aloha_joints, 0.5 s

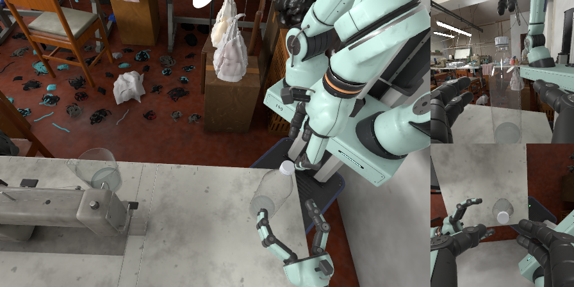R joints -74 38 -55 88 -16 92 138, 492 30 410, 0 0 -100, -82 -57 0, 56, tips 0 -40 176, 15 39 178, -15 38 178. L joints 25 66 18 76 -8 121 -85, 536 97 221, -50 -86 5, -87 50 0, 112, tips 0 68 176, 15 -67 178, -15 -66 178. Torso joints 513. Camera 850 96 850, -42 -37 -83, -72 69 6
[0.436, 1.145, 0.320, 1.325, -0.139, 2.106, -1.478, 0.74, 0.000, 0.068, 0.176, 0.015, -0.067, 0.178, -0.015, -0.066, 0.178, -1.292, 0.656, -0.951, 1.533, -0.274, 1.607, 2.404, 0.36, 0.000, -0.040, 0.176, 0.015, 0.039, 0.178, -0.015, 0.038, 0.178, 0.513]

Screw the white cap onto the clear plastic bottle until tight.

[0.479, 1.174, 0.365, 1.180, -0.283, 2.281, -1.504, 0.74, 0.000, 0.068, 0.176, 0.015, -0.067, 0.178, -0.015, -0.067, 0.178, -1.290, 0.655, -0.951, 1.518, -0.285, 1.630, 2.397, 0.37, 0.000, -0.040, 0.176, 0.015, 0.039, 0.178, -0.015, 0.038, 0.178, 0.513]
